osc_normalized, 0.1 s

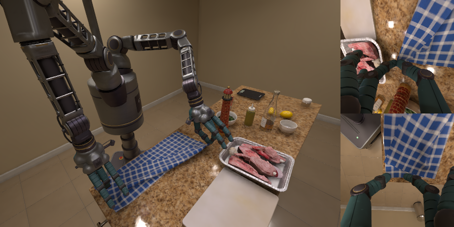R 71 -643 976, 0 0 -100, 75 -66 0, 42, tips 0 -37 232, 37 164 206, 0 34 235, -37 164 207. L 653 -395 996, 30 -28 -91, -65 64 -41, 0, tips 0 13 232, 37 -124 232, 0 -10 236, -37 -124 232. Camera 466 -1155 1679, -4 84 -53, 100 1 -6

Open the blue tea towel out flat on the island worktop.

[0.000, 0.000, 0.000, -0.004, -0.003, -0.031, 0.57, 0.000, 0.000, 0.000, 0.000, 0.000, 0.000, 0.000, 0.000, 0.000, 0.000, 0.000, 0.000, 0.009, -0.009, -0.026, -0.010, -0.007, 0.000, 1.00, 0.000, 0.000, 0.000, 0.000, 0.000, 0.000, 0.000, 0.000, 0.000, 0.000, 0.000, 0.000]
